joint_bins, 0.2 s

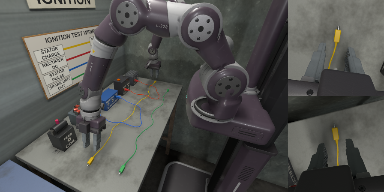R joints 20 45 17 94 -37 24 108, 444 -384 73, -2 -26 -97, -100 6 0, 35. L joints 14 35 35 84 -33 28 109, 448 345 74, -2 26 -97, 100 6 -1, 36. Torso joints 761. Base. Camera 119 619 535, 32 -79 -53, -92 -39 1

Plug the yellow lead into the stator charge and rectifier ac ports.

132 141 132 116 120 123 135 94 132 142 131 116 123 125 134 97 128 128 128 128
